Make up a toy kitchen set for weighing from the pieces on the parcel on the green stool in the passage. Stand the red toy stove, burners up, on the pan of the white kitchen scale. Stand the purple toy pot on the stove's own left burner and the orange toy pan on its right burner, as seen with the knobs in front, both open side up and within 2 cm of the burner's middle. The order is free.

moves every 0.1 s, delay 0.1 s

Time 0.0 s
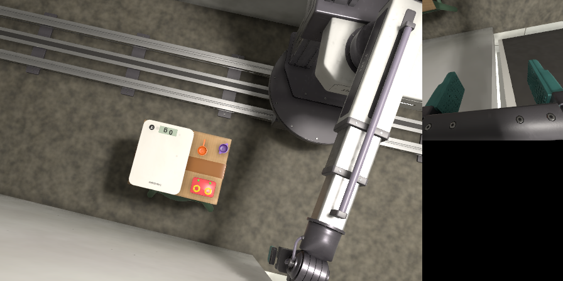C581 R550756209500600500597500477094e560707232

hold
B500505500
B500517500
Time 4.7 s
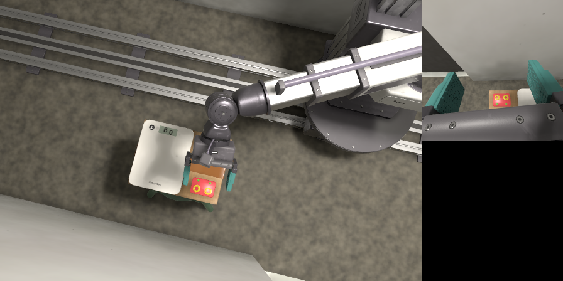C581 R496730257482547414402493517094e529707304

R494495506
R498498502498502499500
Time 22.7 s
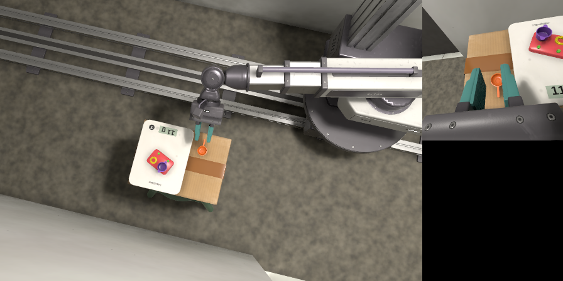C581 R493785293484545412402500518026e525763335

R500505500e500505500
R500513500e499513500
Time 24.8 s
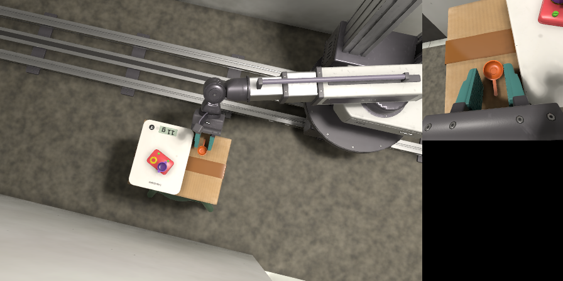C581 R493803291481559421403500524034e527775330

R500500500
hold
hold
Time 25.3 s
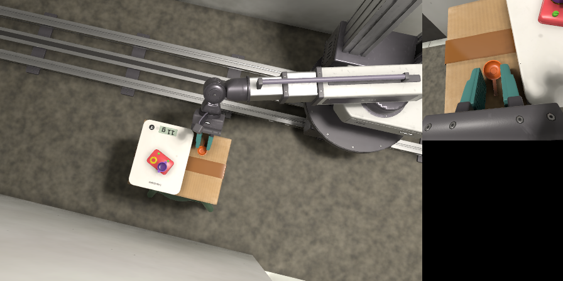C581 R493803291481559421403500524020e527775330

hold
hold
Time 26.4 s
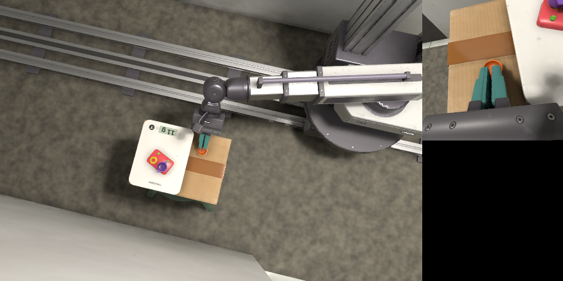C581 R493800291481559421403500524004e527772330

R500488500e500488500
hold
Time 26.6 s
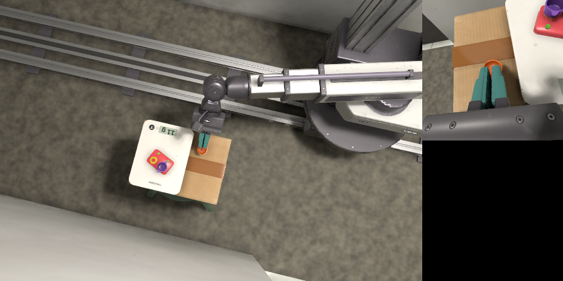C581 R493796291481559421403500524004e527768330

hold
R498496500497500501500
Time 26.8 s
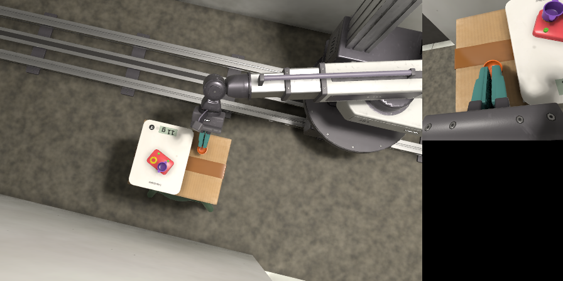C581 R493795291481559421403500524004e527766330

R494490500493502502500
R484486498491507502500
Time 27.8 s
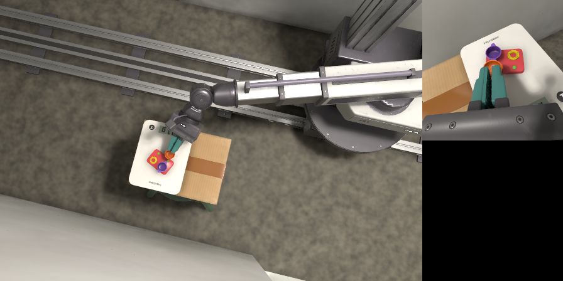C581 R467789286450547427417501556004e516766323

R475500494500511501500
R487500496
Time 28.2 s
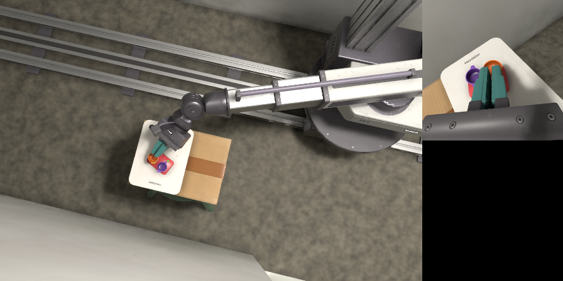C581 R456789283440547435427500568004e510766318

hold
hold
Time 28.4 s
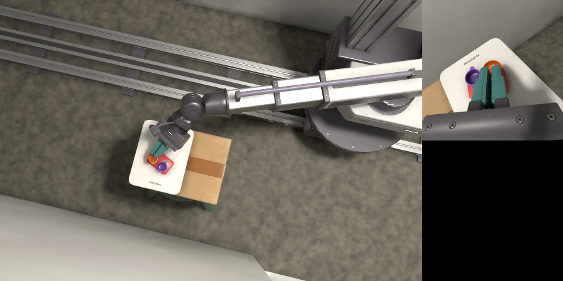C581 R456789283439547436427500569004e510766317

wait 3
R499501501
hold
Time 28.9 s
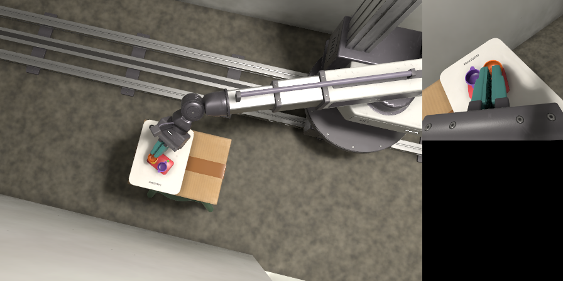C581 R456789283439547436427500569004e511766317

hold
R500500500
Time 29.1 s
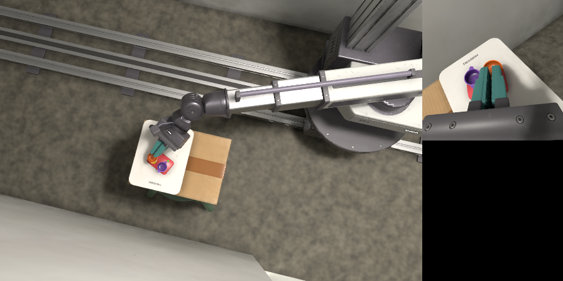C581 R456789283439547436427500569004e510766317

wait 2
R499506498503500498500
R498512497505500495500
R497514497507500494500
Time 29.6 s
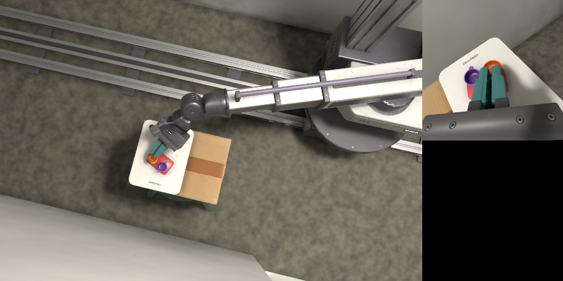C581 R456790283440548436427500569004e510766317

R498512498506500495500
R499508499505500496500
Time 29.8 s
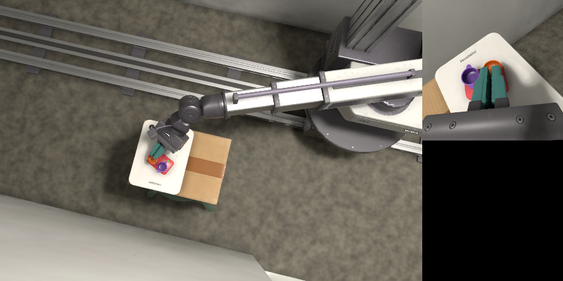C581 R455793282442553439427500569004e508767316

R500506499503500497510
R500503500502500498500
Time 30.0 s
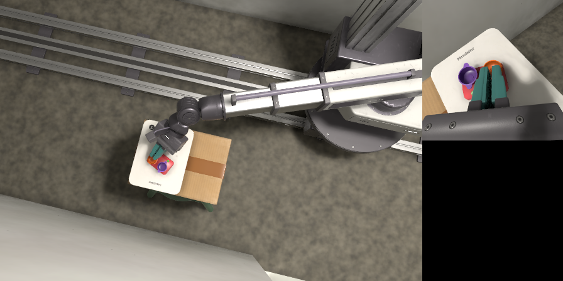C581 R455794282443557440428500569004e507767315

hold
R500500500
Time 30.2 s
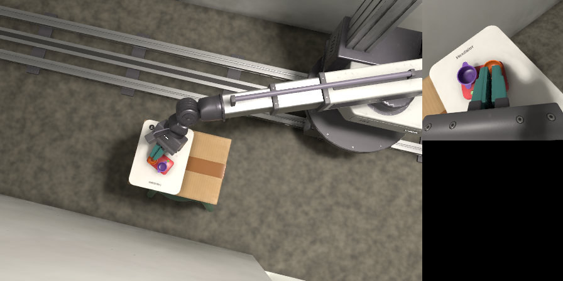C581 R455795282444558441428500569004e507767314

hold
hold
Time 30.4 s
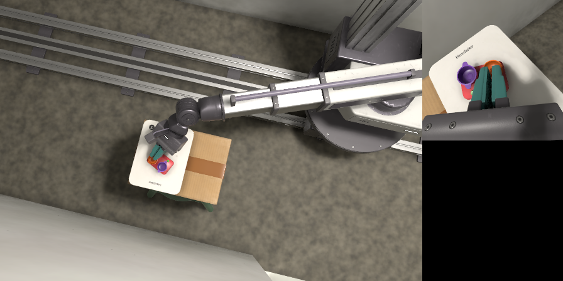C581 R455795282444559441428500569008e507767314

R500500500
hold
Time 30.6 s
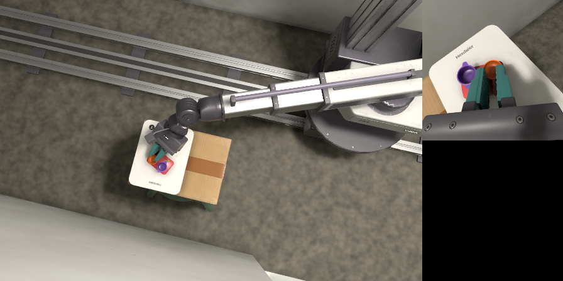C581 R455795282444559441428500569014e507767314

hold
R501494501497500502500
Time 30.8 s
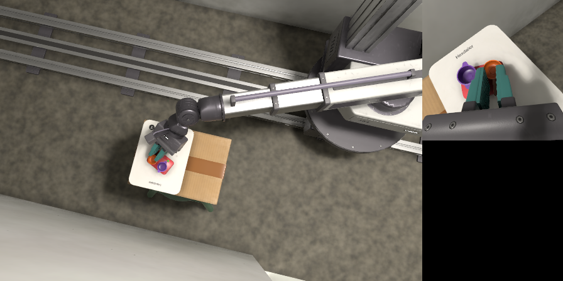C581 R455795282444559441427500569014e507767314

R504489503494500505500
R510483511491500508500
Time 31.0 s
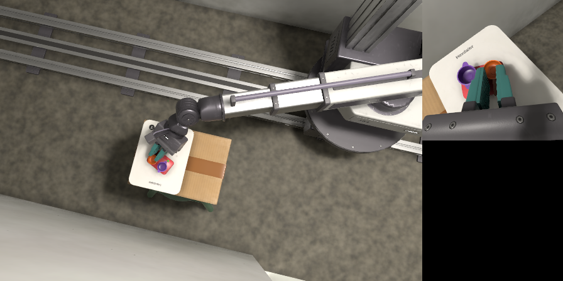C581 R455795282444557441427500569014e507767315

R517480519491500509540
R525483528492500508540
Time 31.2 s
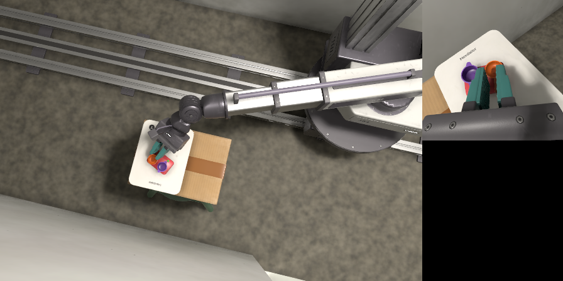C581 R457792283441551438427500569014e510767317

R530489532495500505540
R527494530497500502540
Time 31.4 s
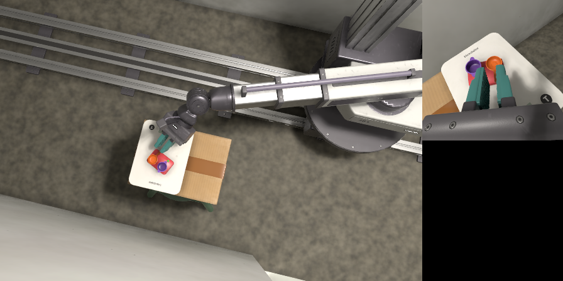C581 R461788289438544435427500569014e516766322

R520497522499500501540
R511499512500500500540
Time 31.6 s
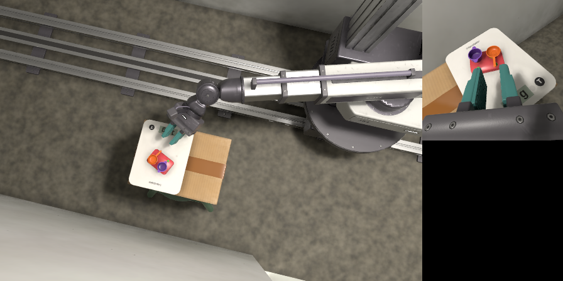C581 R467787295437541434428500569027e523767328

R505501505500500500540
R500501501500500500540
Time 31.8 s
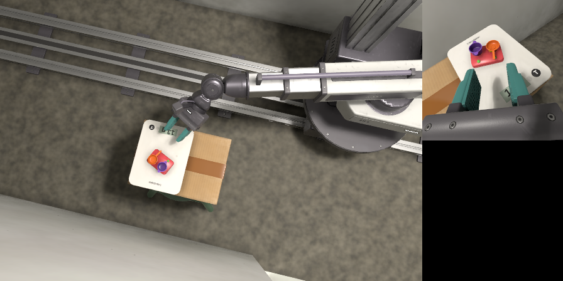C581 R470786298437541434428500569045e526766331

R500500500500500500540
R500500500
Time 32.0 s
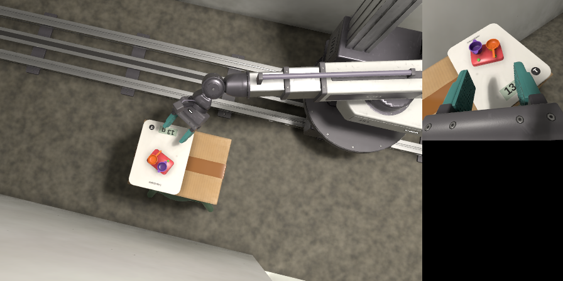C581 R470787298437541434428500569063e526766331

hold
hold
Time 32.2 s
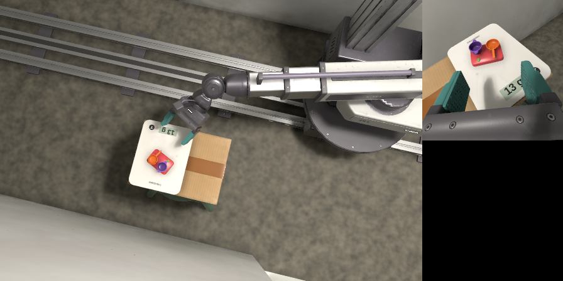C581 R470786298437541434428500569081e526766331

hold
hold
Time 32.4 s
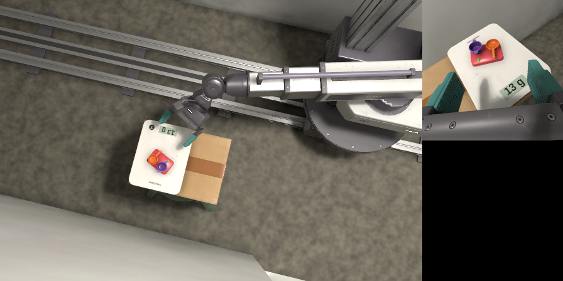C581 R470787298437541434428500569094e526766331

hold
hold
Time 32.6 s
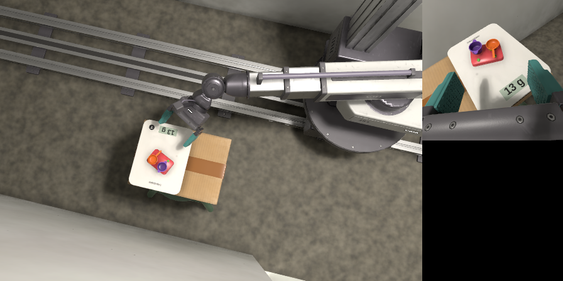C581 R470787298437541434428500569094e526766331

hold
hold
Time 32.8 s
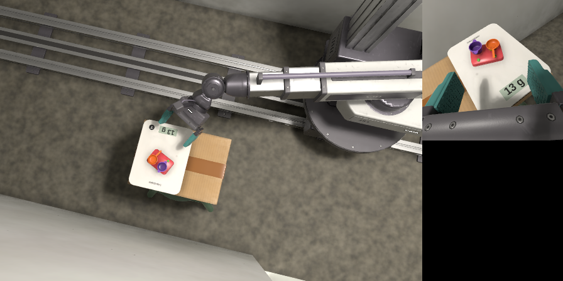C581 R470787298437541434428500569094e526766331

hold
hold
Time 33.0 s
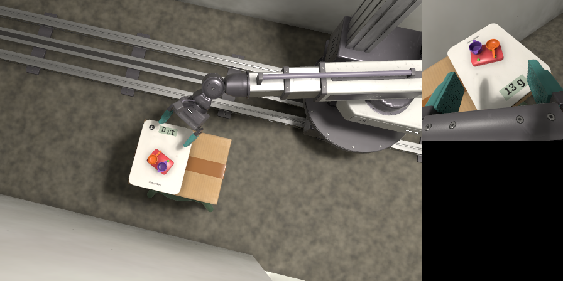C581 R470787298437541434428500569094e526766331

hold
hold
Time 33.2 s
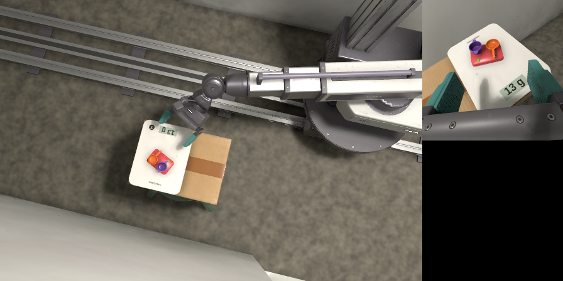C581 R470787298437541434428500569094e526766331

done
